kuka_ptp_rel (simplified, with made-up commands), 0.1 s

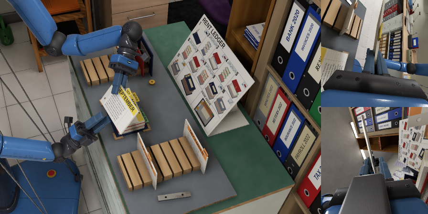R joints -18 -17 76 -1 68 92, 420 -104 166, 76 26 60, 56 21 -80, 28. L joints -10 17 100 61 -108 164, 468 -43 242, -21 -80 -56, -70 -27 66, 9. Torso joints 803. Base. Camera 552 -1041 1309, 5 66 -75, 100 -2 5

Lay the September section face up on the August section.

R: PTP_REL {A1 0.25, A2 0.47, A3 1.47, A4 -0.45, A5 -0.28, A6 0.50}
L: PTP_REL {A1 0.31, A2 -0.82, A3 0.76, A4 0.92, A5 -0.26, A6 0.99}
L: GRIP(0.0)
